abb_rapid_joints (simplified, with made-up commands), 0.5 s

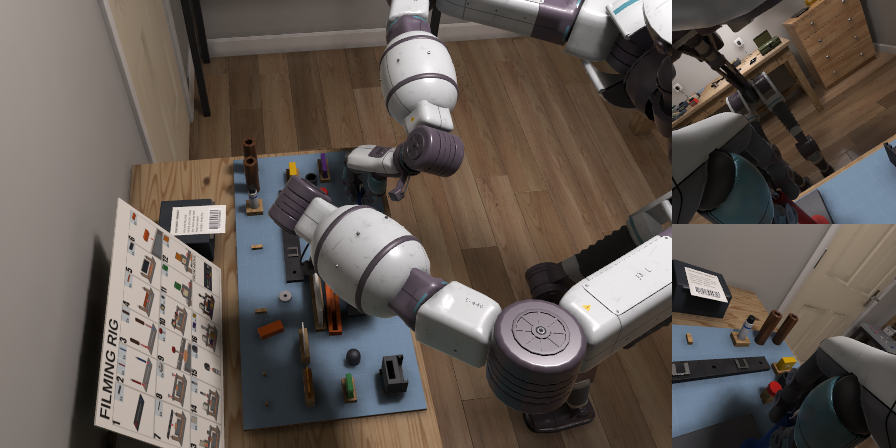R joints 122 35 -101 123 57 -112 134, 643 -106 115, 6 -7 -100, 66 -74 9, 3, tips 21 47 153, 34 71 154, 9 70 154. L joints 121 30 -100 86 128 -105 -123, 652 101 117, -9 -1 -100, 100 -1 -9, 3, tips 21 -46 152, 33 -70 154, 9 -70 154. Torso joints 404. Base. Camera 828 759 1167, -9 -60 -79, -99 13 1
T_ROB_R: MoveAbsJ [122.1,34.6,-100.5,123.4,56.9,-111.9,133.6], v10, fine, tool0;
T_ROB_R: g_MoveTo 3.2;
T_ROB_R: Set_thumb [21.0,46.9,153.0];
T_ROB_R: Set_index [33.9,70.6,154.4];
T_ROB_R: Set_middle [8.9,70.3,154.1];
T_ROB_L: MoveAbsJ [121.5,30.0,-99.6,85.7,127.5,-105.3,-122.8], v10, fine, tool0;
T_ROB_L: g_MoveTo 3.5;
T_ROB_L: Set_thumb [21.0,-46.3,152.5];
T_ROB_L: Set_index [33.4,-70.0,154.4];
T_ROB_L: Set_middle [8.6,-70.4,154.2];
Set_torso [404.2];
Set_base [0.0,0.0,0.0];

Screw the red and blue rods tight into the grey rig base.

T_ROB_R: MoveAbsJ [124.0,34.3,-102.6,123.5,57.9,-110.4,134.1], v20, fine, tool0;
T_ROB_R: g_MoveTo 5.0;
T_ROB_R: Set_thumb [21.1,45.4,153.2];
T_ROB_R: Set_index [33.9,72.0,154.1];
T_ROB_R: Set_middle [8.9,71.3,154.1];
T_ROB_L: MoveAbsJ [121.6,30.2,-99.6,85.8,127.6,-105.0,-121.6], v10, fine, tool0;
T_ROB_L: g_MoveTo 5.5;
T_ROB_L: Set_thumb [21.0,-45.2,152.5];
T_ROB_L: Set_index [33.4,-71.0,154.4];
T_ROB_L: Set_middle [8.6,-71.4,154.2];
Set_base [0.0,-0.1,0.0];
